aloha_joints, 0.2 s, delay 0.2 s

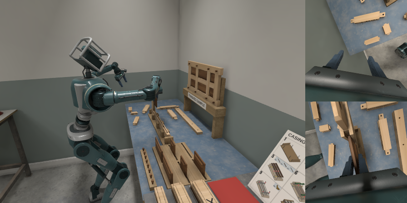R joints 90 18 -83 74 94 -79 -19, 551 -8 203, 8 30 -95, 97 -26 0, 16. L joints 84 86 -60 122 83 -95 -22, 406 400 290, 40 10 -91, -74 -54 -39, 74. Torso joints 328. Base. Camera -124 -1293 692, 43 84 -33, 89 -46 -3
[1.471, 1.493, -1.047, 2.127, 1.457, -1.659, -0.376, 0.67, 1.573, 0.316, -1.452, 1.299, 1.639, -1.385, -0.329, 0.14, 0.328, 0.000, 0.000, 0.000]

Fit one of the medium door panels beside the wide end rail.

[1.469, 1.495, -1.049, 2.129, 1.456, -1.655, -0.375, 0.67, 1.467, 0.317, -1.509, 1.300, 1.569, -1.272, -0.343, 0.00, 0.330, 0.000, 0.000, 0.000]
